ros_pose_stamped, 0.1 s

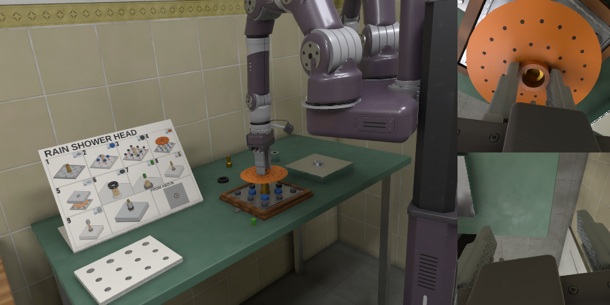R 263 -491 316, 1 0 -100, 0 -100 0, 94. L 338 64 103, 0 0 -100, 16 -99 0, 34. Base. Camera -255 953 510, 60 -74 -31, -79 -61 -10
right_pose: {position: {x: 0.2633, y: -0.4906, z: 0.3158}, orientation: {x: 1.000, y: 0.000, z: 0.003, w: 0.001}}
right_gripper: {position: 0.0940}
left_pose: {position: {x: 0.3376, y: 0.0637, z: 0.1026}, orientation: {x: -0.997, y: -0.080, z: 0.002, w: 0.001}}
left_gripper: {position: 0.0339}
base: {forward: 0.0000, left: 0.0000, turn_left: 0.000}

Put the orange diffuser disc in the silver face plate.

right_pose: {position: {x: 0.2633, y: -0.4908, z: 0.3157}, orientation: {x: 1.000, y: 0.000, z: 0.003, w: 0.002}}
left_pose: {position: {x: 0.3374, y: 0.0629, z: 0.1011}, orientation: {x: -0.992, y: -0.123, z: 0.002, w: 0.001}}
left_gripper: {position: 0.0000}
